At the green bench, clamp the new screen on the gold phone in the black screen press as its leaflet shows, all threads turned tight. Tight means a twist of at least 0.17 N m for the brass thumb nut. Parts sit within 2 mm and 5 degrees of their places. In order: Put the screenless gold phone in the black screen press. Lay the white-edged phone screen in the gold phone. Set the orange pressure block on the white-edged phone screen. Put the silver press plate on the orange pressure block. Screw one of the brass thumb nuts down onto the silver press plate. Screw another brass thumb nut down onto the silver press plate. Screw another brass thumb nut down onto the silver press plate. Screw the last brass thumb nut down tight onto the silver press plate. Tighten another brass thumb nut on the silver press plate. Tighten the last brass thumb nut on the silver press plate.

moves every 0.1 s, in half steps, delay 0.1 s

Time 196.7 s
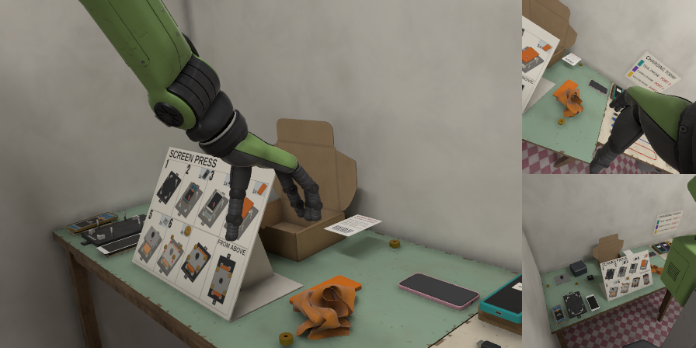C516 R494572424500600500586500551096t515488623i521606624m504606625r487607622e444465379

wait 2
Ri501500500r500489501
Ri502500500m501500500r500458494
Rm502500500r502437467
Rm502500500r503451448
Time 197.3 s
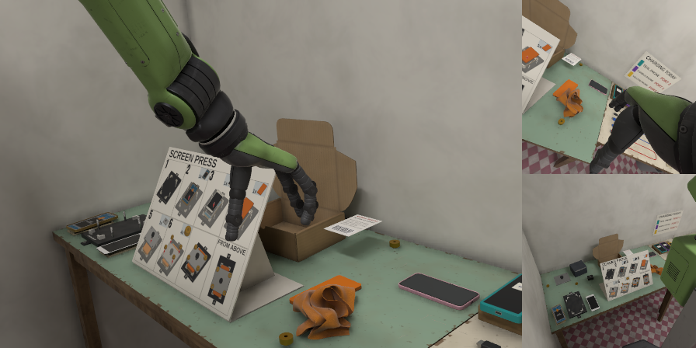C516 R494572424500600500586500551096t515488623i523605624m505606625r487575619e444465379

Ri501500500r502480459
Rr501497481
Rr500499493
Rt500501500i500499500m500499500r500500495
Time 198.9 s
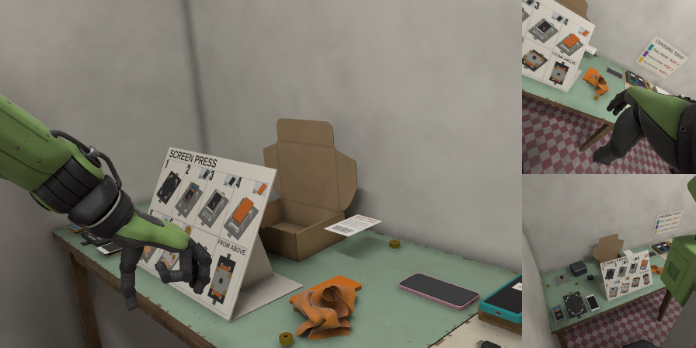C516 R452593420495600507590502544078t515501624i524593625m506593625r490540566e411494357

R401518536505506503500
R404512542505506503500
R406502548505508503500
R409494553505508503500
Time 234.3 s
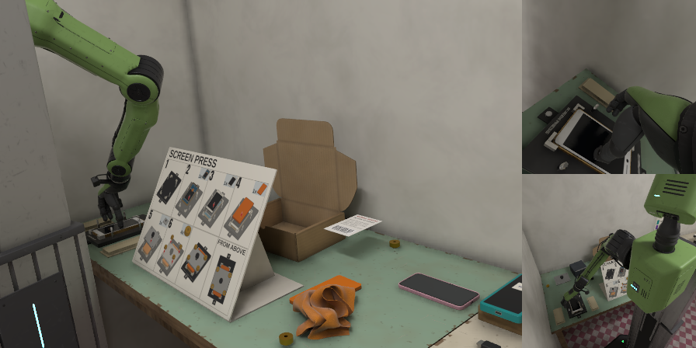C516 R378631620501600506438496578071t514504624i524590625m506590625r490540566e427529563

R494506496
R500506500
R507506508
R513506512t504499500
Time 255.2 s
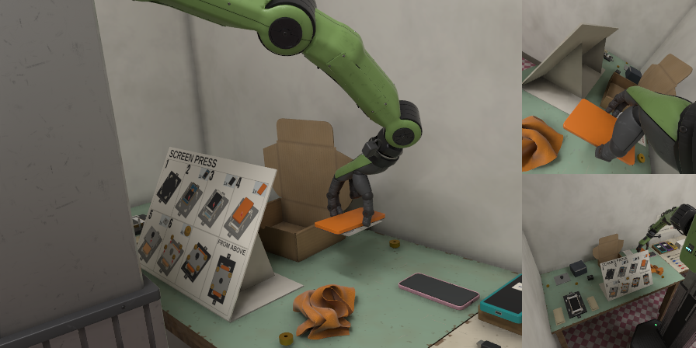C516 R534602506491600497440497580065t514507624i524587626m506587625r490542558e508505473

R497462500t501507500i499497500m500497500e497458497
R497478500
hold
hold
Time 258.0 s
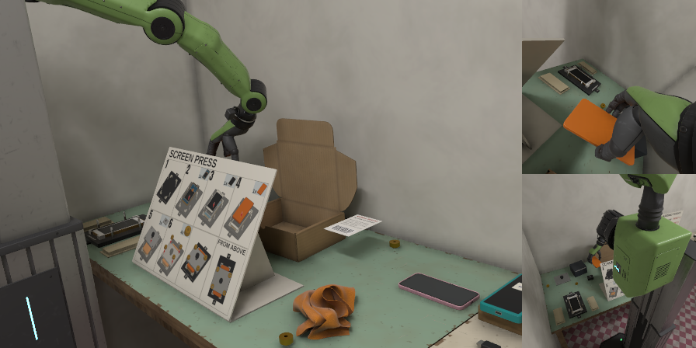C516 R464596600493600495428498570065t514507624i524587626m506587625r490542558e446497562

hold
hold
hold
R496500505
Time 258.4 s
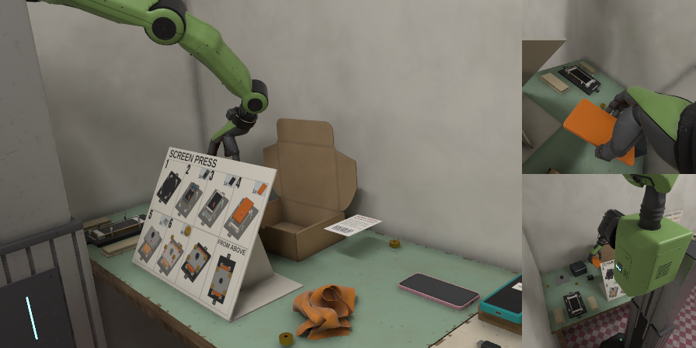C516 R465596599492600496428498570065t514507624i524587626m506587625r490542558e445497562

R482508517499500498500
R464516534498502497500
R440522553498502497500
R421524567497504495500
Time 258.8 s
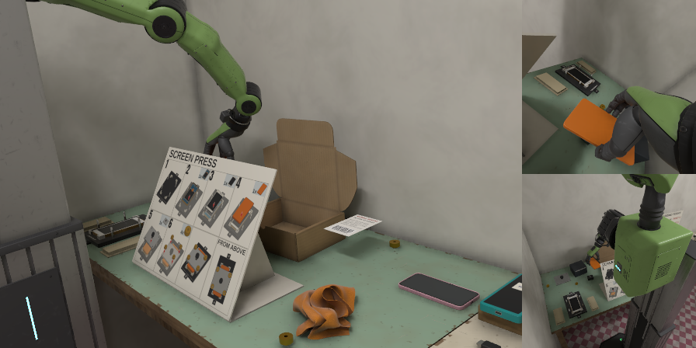C516 R460598604494600495429499570065t514507624i524587626m506587625r490542558e446497564

R406522568496504493500
R402516561498504492500
R398510552498504492500t499506500m501497500
R393504543499504494500
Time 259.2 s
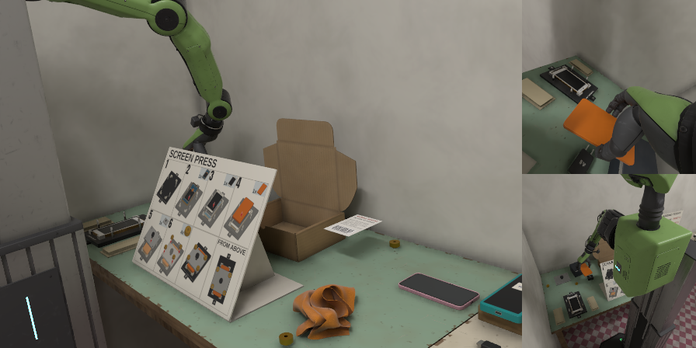C516 R439602618499600492431505572065t514507624i524587626m506587625r490542558e445491572

R388498535499504494500
R386490527499504494500
R385482518500504493500
R386476506500504493500
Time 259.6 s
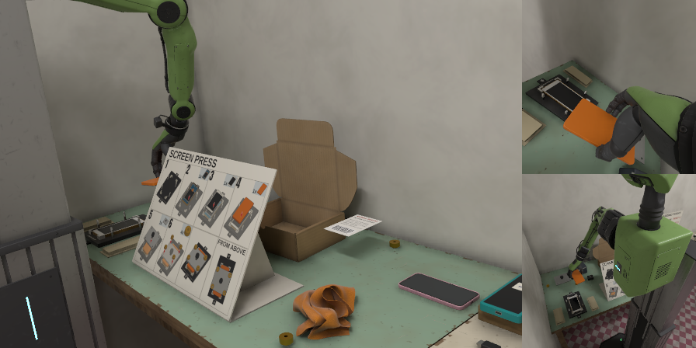C516 R416601624504600491434509574065t513507624i524587626m507587625r490542558e444487579

R388468493500506493500t501506500
R392462484499506494500
R395454475500506496500
R404450470501504495500
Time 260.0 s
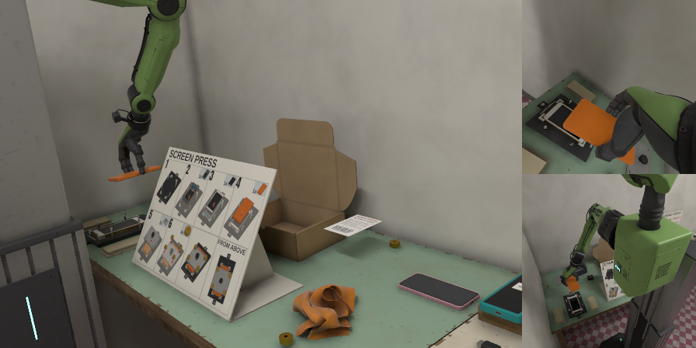C516 R396594622508599491437512577065t514507624i524587626m507587625r490542558e443484585

R426454471
R452466477501502497500
R476482486
hold
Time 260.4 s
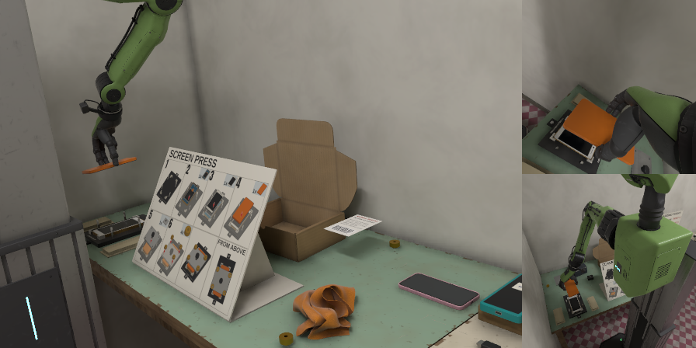C516 R382586617511599491439514578065t514507624i524587626m507587625r490542558e441480590

hold
Rt502506500m499496500
hold
R500506500e500506500
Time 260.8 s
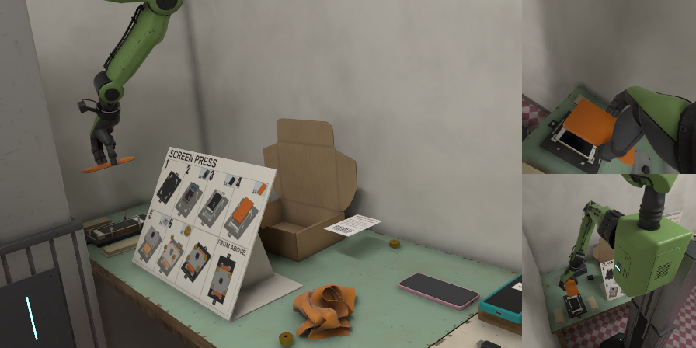C516 R382586616511599491439514578065t515507624i524587626m506587626r490542558e441480590

R500518500e500520500
R500534500e501536497
R497548499t499507500i500497500m500497499e503550489
R497558499e509564479
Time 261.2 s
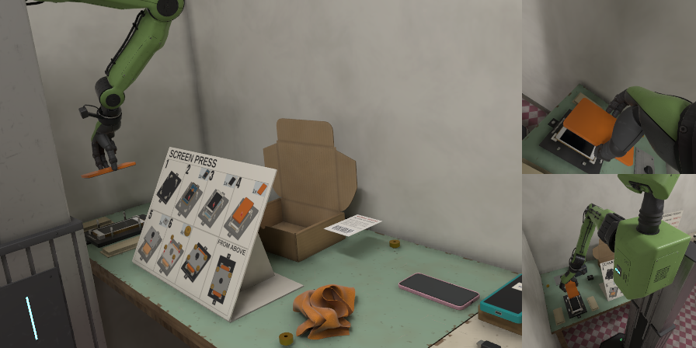C516 R382591616511599491439513578065t515507624i524587626m506586626r490542558e441484590

R498556501e506560483
R498552501e502554492
R497548499e499546503
R496550500e500546500
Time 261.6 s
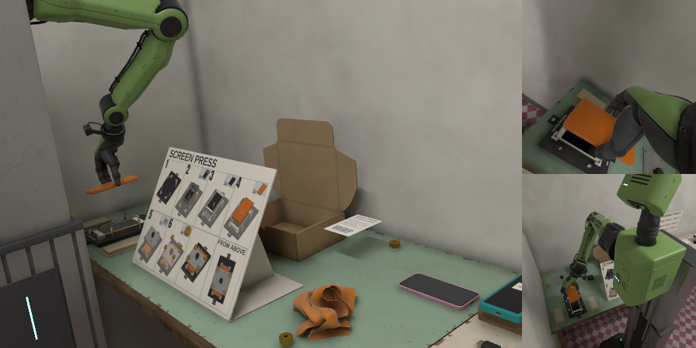C516 R383602616510599492439512578065t514507624i524587626m506587625r490542558e442496587

R497550502e500548500
R498552501e501550495
R497550499e501548497
R496548500e498546501
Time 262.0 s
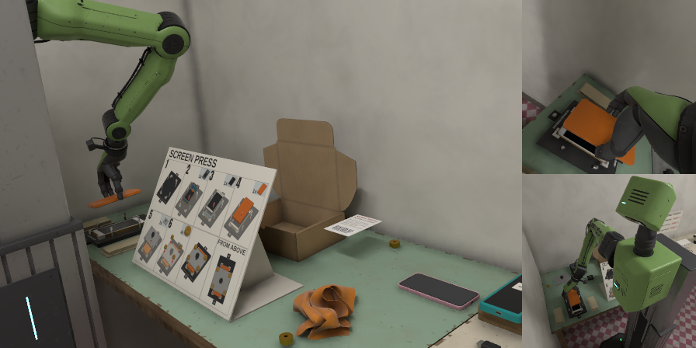C516 R383612616510599492439512578065t514507624i524587626m506587625r490542558e442506587

R497544502e495538512
R498534501e491526524
R497520499e494514517
R497506499
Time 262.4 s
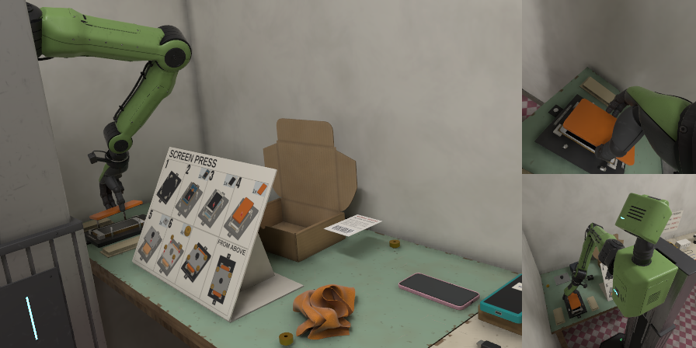C516 R382620616511599491439514578065t514507624i524587626m506587625r490542558e441514590

hold
hold
hold
hold
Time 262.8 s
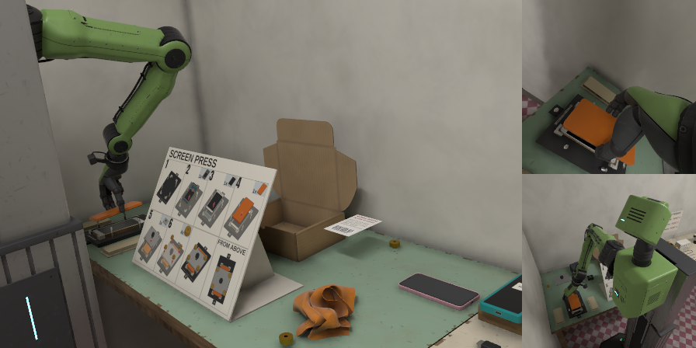C516 R382620616511599491439514578065t514507624i524587626m506587625r490542558e441514590

hold
hold
hold
R504518500500502512500
R506534499500502521500
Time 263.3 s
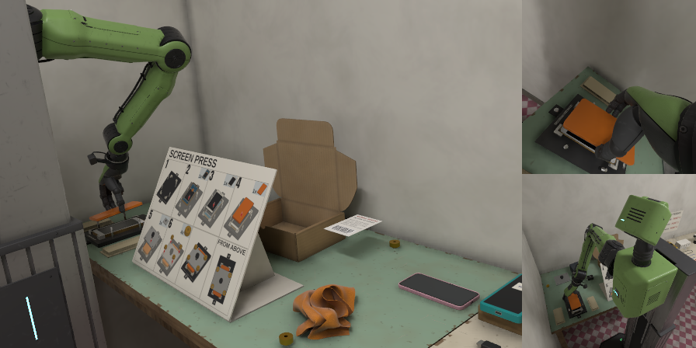C516 R382620616510599491439513578065t514507624i524587626m506587625r490542558e441514590

R507536496504502519500
R502528496507500512500
R501522497507500508500
R500518500505500504500
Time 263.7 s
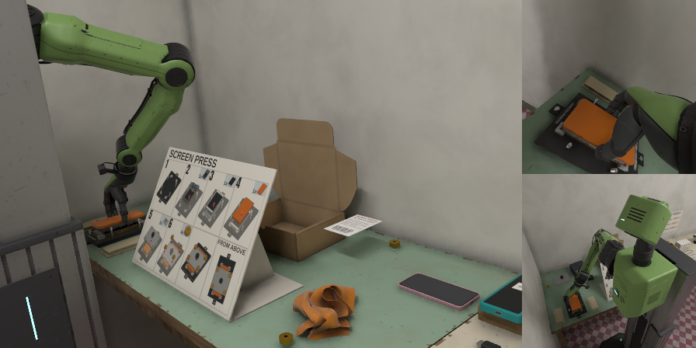C516 R383627616498600494438504579065t514507624i524587626m506587625r490542558e444524578

R500514500505500501500
R499512498505500501500
R501512497
R501510497503502501500
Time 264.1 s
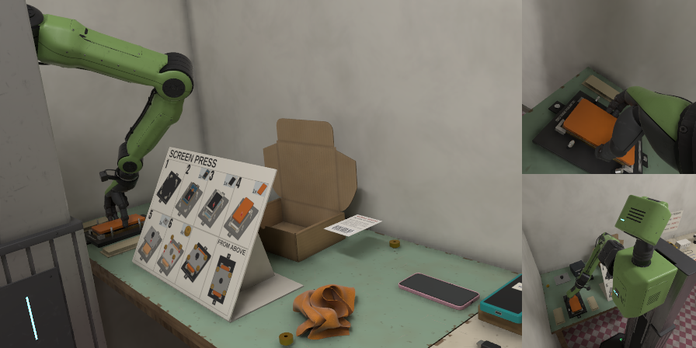C516 R383630616497600497438500579065t514507624i524587626m506587625r490542558e444530572

hold
R500502500
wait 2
Rt500503500i500499500m500499500
Rt500501500i500501500m500500501
Rt500499500i500502500m500502500
Rt500497500i500503500m500503500
Rt500496500i500504500m500504499
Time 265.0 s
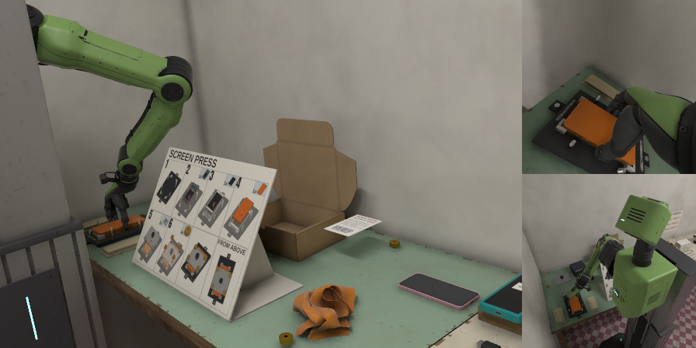C516 R383631616497600498439500579067t514506624i524588626m506588625r490542558e444532569

Rt500496500
Rm500502500r500499504
R500500500t501499500r500499505
R500496500t501499500r500499505
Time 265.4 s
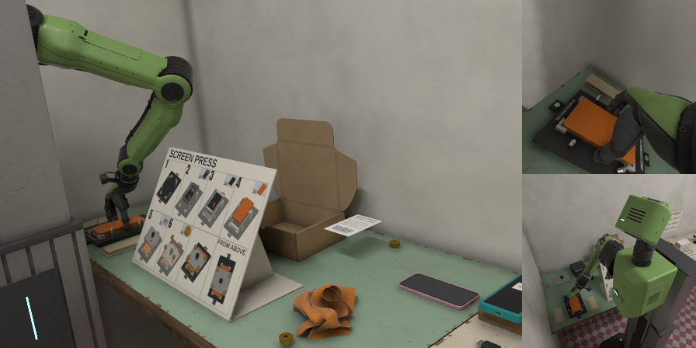C516 R383631616497600498439500579075t514502624i524592626m506592625r490542559e444532569

R498490501497498499500r500499504
R498480501495498499500r500499503
R499470503492500493500
R498460504490500487500r500500501
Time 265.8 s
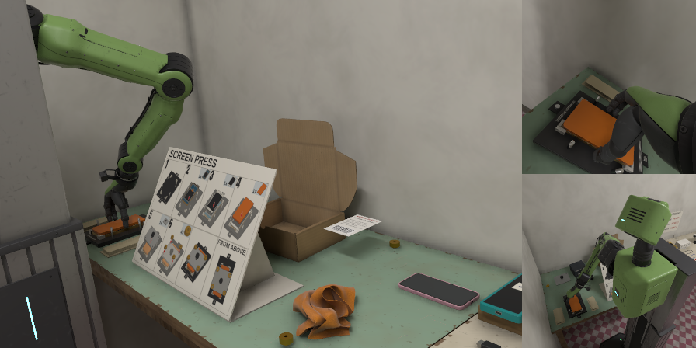C516 R383629616497600496438501579076t515501624i524592626m506592625r490540565e444529573

R495452503491498480500
R494460501492498482500
R496478500496500489500
hold
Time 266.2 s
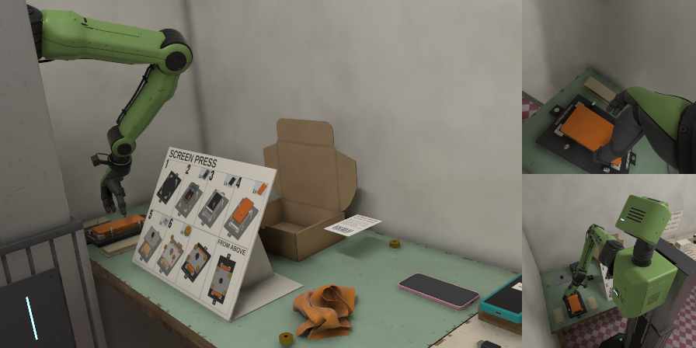C516 R382621616508599489439513578076t515501624i524592626m506592625r490540566e441514590

hold
hold
hold
hold
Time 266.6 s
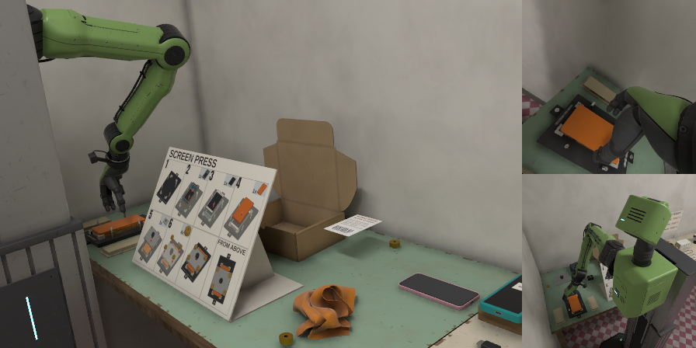C516 R382620616510599489439515578076t515501624i524592626m506592625r490540566e440513592

R505496509500506496500t500508500i500492500m500491500
R513492518499514491500t500512500i500489500m500488500
R517490529501516490500t500512500i500489500m500488500
R517494537499512491500t500511500i500489500m500488500
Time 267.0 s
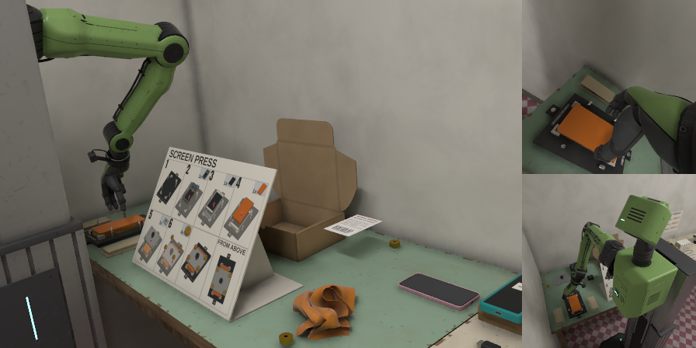C516 R384619618512599488443517581062t515508625i524585626m506584625r490540566e438511596

R514504536496496500500t500509500i500495500m500495500
R513514534490480510500t500502500i500495500m500496500
R515514530487470517500t500503500m500498500
R519506528487468517500
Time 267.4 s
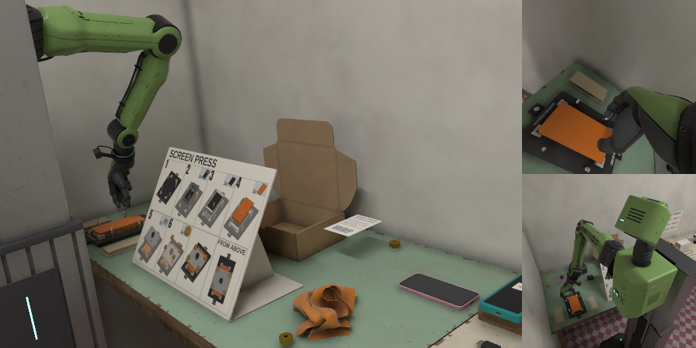C516 R387620625512598485442519579041t515519625i524575626m506575625r490540566e433506603

R520498527487468517500t500506499i500496499m500497499r500500497
R524490525487468517500t500502500i500498500m500499500r500500501
R526482522488470519500t500499500i500501500m500500501r500500501
R530474524488472519500t500498500i500502500m500501501
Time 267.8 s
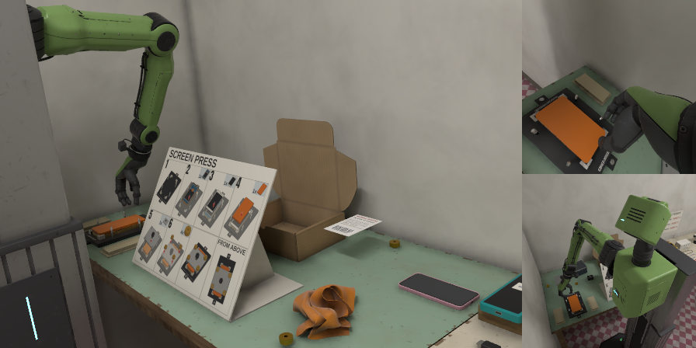C516 R391620631505597478423518562034t515523624i524571625m506572624r490540564e431504605

R544472539495486515500
R557474559502500508500
R571476570507512505500
R574474573510516501500
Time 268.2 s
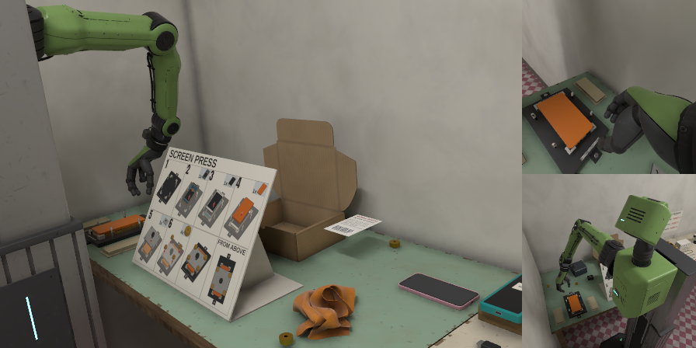C516 R399615639497597474416512552037t515521624i524573625m506573626r490540566e431504605

R578468571508516502500
R577458566508514502500
R579452561508514502500
R579446556507516500500
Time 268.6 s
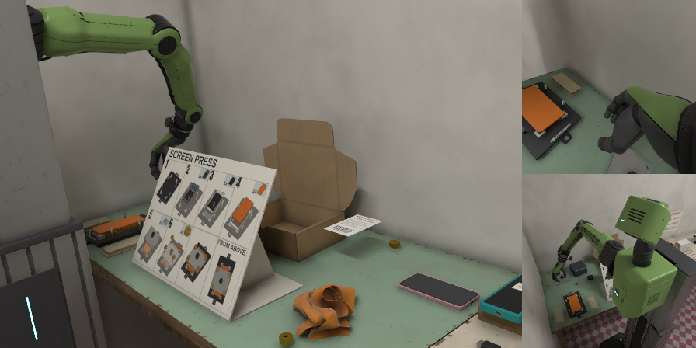C516 R415608654493598481421507561037t515521624i524573625m506573626r490540566e433506603

R579444549505516501500
R578442543507516500500
R564460530506516499500
R546480520505516497500
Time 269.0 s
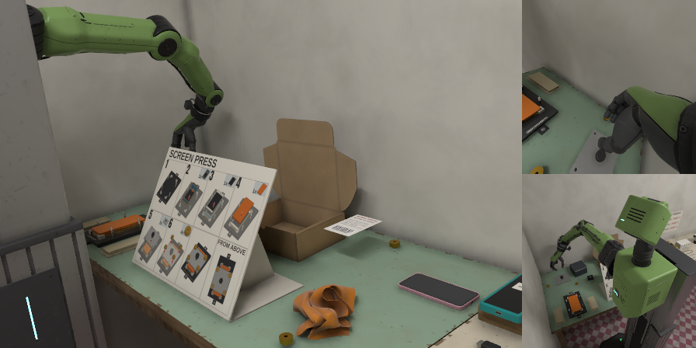C516 R431597664490599486429503570037t515521624i524573625m506573626r490540566e433507603

R524494509503510498500
hold
hold
hold
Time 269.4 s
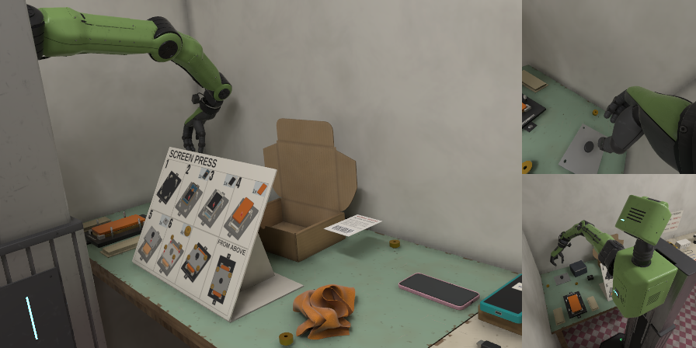C516 R438594667490599490434501575037t515521624i524573625m506573626r490540566e434508602

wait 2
R500508500e500508500
R500522500e500522500
R500538500e500538500
R500550500e502546499
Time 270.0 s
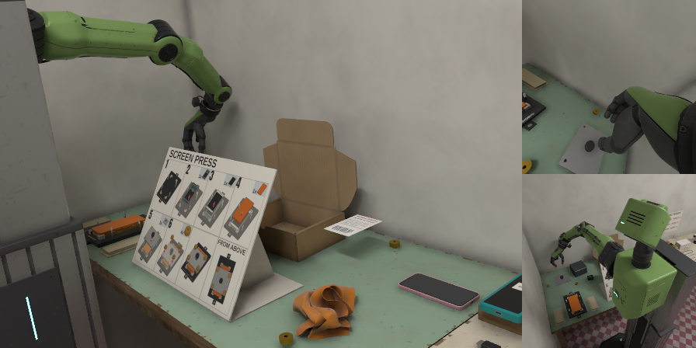C516 R438597667490599490434502575037t515521624i524573625m506573626r490540566e434510602

R500560500e502550496
R500558500e501550497
R499550503e502548499
R499548503498500501500e500546500
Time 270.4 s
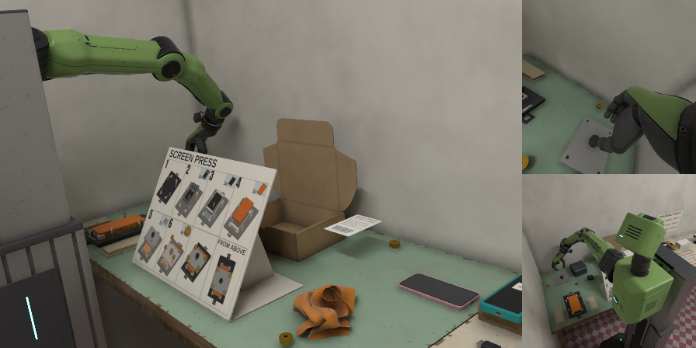C516 R438609667491599490434502575037t515521624i524573625m506573626r490540566e434520601

R501548502e500546500
R501548502e500546500
R501544502e500546500
R501534502e498542504
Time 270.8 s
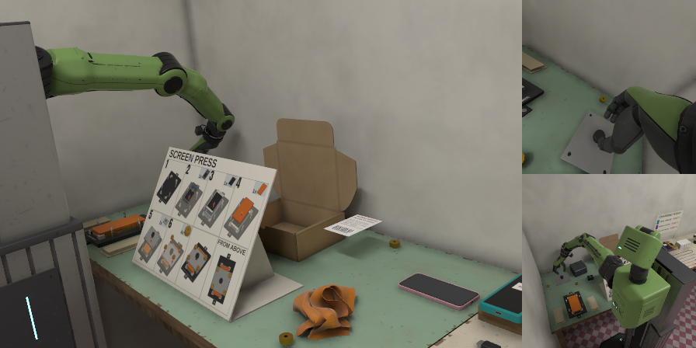C516 R437618667491599490435502576037t515521624i524573625m506573626r490540566e434530602

R501518502e499526503
hold
hold
hold
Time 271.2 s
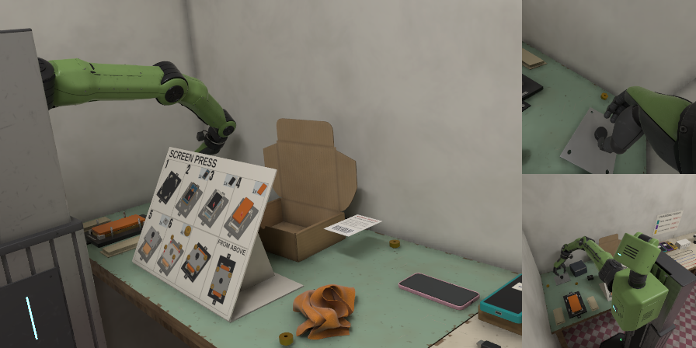C516 R438622667490599489434502575037t515521624i524573625m506573626r490540566e434536602

hold
hold
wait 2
R497508499503500498500
R497518502506500494500
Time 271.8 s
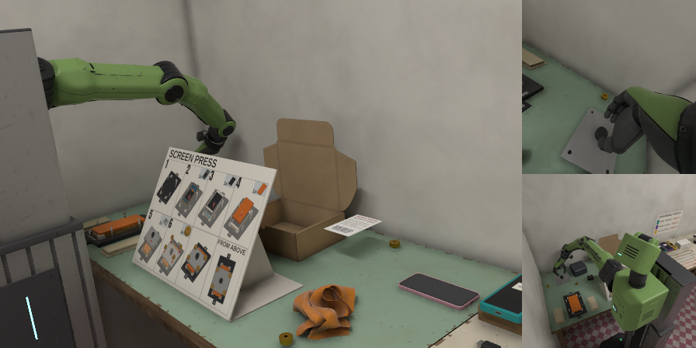C516 R438622667491599489434502575037t515521624i524573625m506573626r490540566e434536602

R496528500508500493500
R497530499508500491500
R499530498509500492500
R499528498509500492500
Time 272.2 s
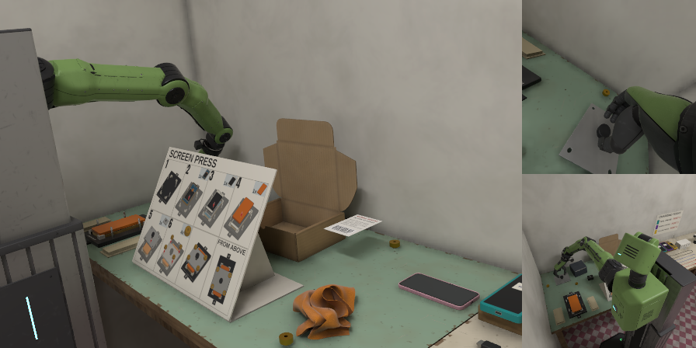C516 R437628667496600496434501575037t515521624i524573625m506573626r490540566e435537600

R499524498508500493500
R497516499506500494500
R500508500
hold
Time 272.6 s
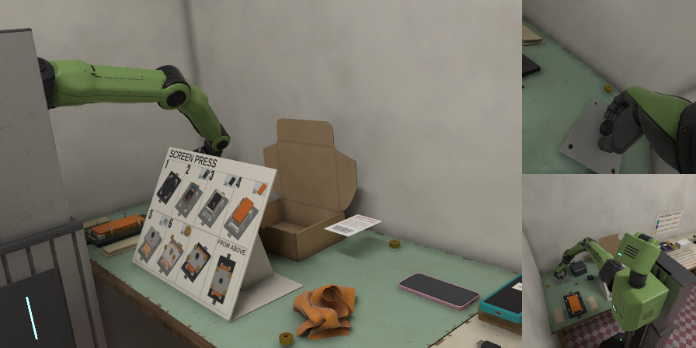C516 R437632667500600500434500576037t515521624i524573625m506573626r490540566e436538599

hold
hold
Rt500508500i500492500m500491500
Rt500512500i500489500m500488500
Rt500511500i500489500m500494499
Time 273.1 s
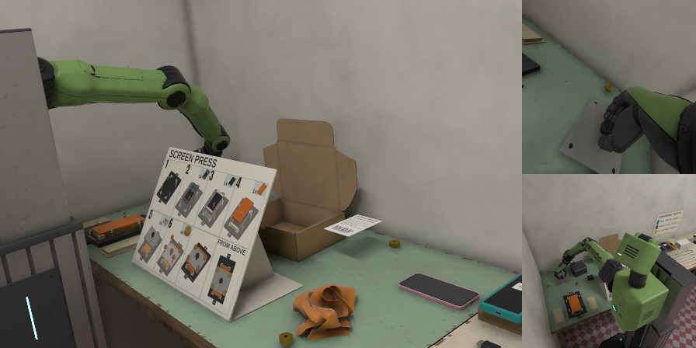C516 R437632667500600500434500576029t515525624i524569625m506568626r490540566e436539599

Rt500500501i500495500m500500499
Rt500506498i499498499m500495498
Rt502519493i498492497m500488496r500500498
Rt502524491i498490496m499487495r500500497
Ri498490496r500500497
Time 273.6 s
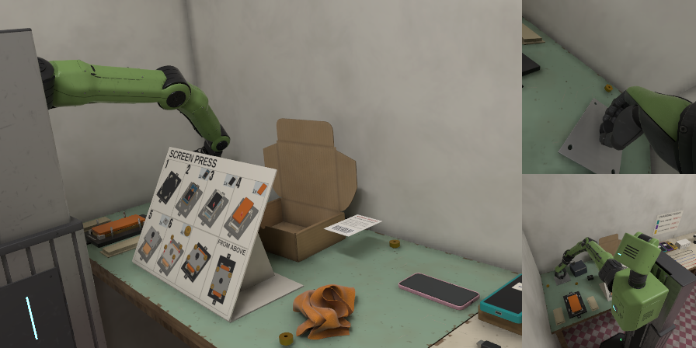C516 R437632667500600500434500576020t515529624i524563625m506564625r490540565e436539599

Rt502524491i498489496m499487495r500500497
R498500501r500500497
Rt502525491i499488496m500486495r500500497
Rr500501497
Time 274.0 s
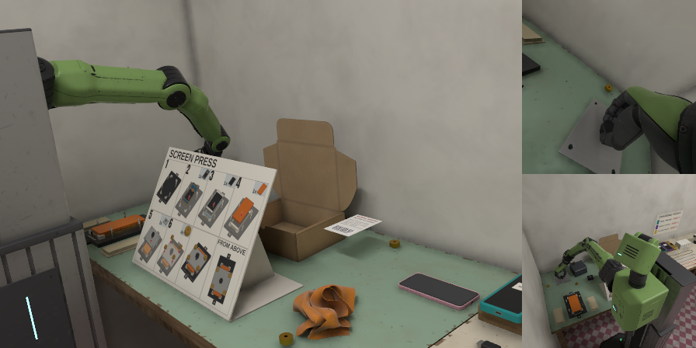C516 R437632667500600500435500576020t515529624i523563625m505564625r490540561e436539599

Rt502526490r500501497
hold
Rr500501498
R498500501500500500500
Rm500486494r500501499
Rt502527490
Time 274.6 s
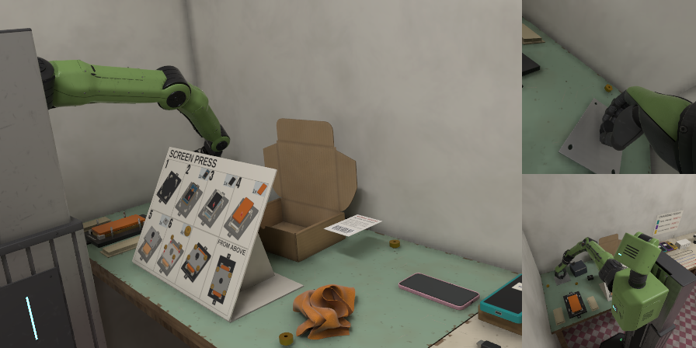C516 R437632667500600500435500576019t515529624i524563625m506564625r490542556e436539599

hold
R499500498
hold
R499498498
R500494500498500501500
R500486500495500503500
R501476502492500507500
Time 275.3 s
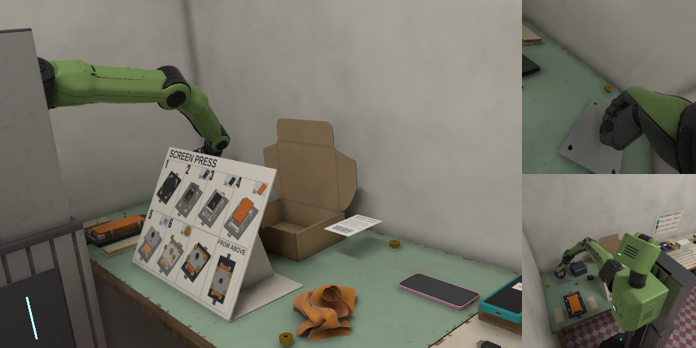C516 R437632667500600499435500576019t515529624i524563625m506564625r490543556e436538599

R501456502488500511500
R502440503485498513500
R501454502487498510500
hold
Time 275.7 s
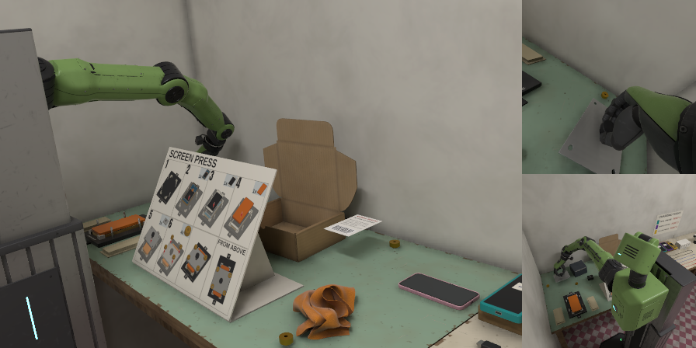C516 R437623668492599491434502575019t515529624i524563625m506564625r490543556e434536602

R499496498
hold
hold
R499494498
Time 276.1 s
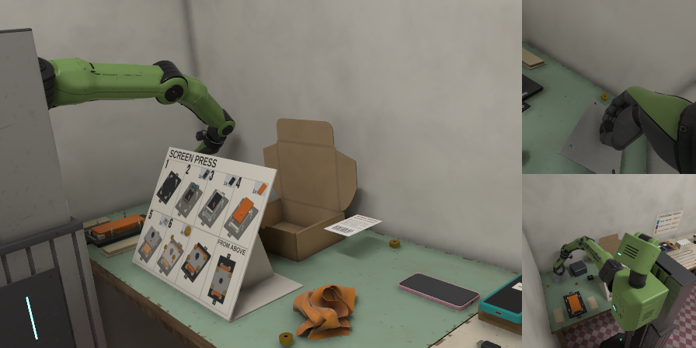C516 R437622668491599489434502575019t515529624i524563625m506564625r490543556e433535602

R499482498e502484499
R499464498e502468499
R500448500e500456500
R499440498e498450501
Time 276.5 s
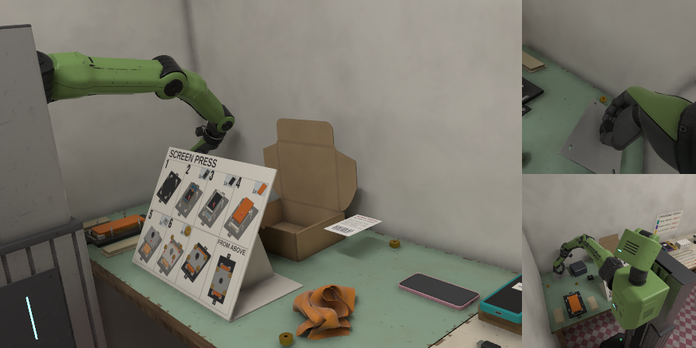C516 R437617668491599489434502575019t515529624i524563625m506564625r490543556e434532602

R499440498e498452501
R499448498e500454500
R499460498502502499500e501456497
R498476497e502474496
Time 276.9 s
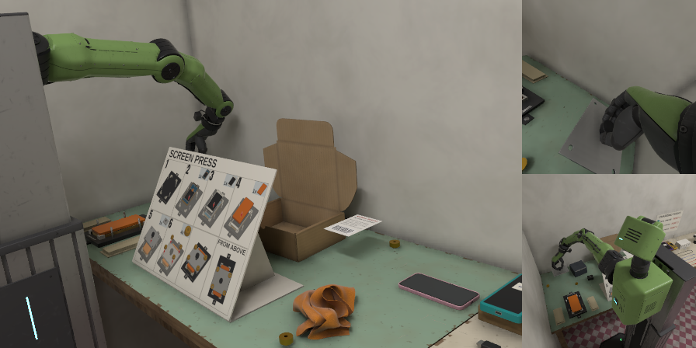C516 R437605668491599489434502575019t515529624i524563625m506564625r490543556e433519602

hold
hold
hold
R499498503
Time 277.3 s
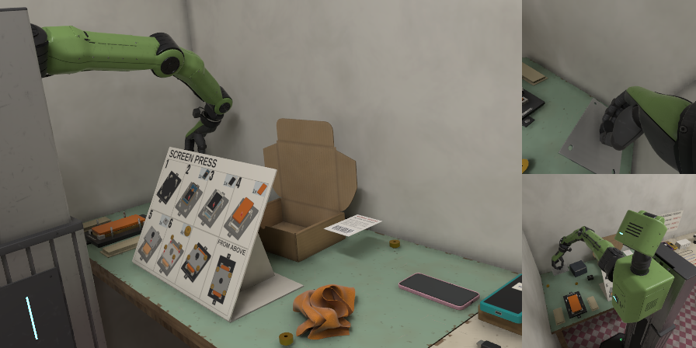C516 R437604667491599489434502575019t515529624i524563625m506564625r490543556e434518602

hold
R486502499498498501500
R466508497497496502500
R440516496495492503500
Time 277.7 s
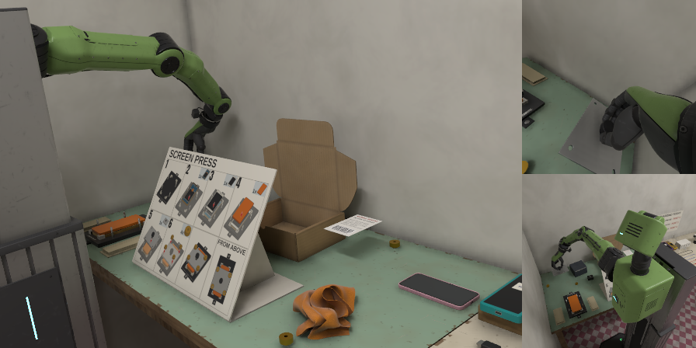C516 R435605667490599489434502575019t515529624i524563625m506564625r490543556e434518602

R422520492494490501500
R411522487492490502500
R410520480490490503500
R412518475490490503500
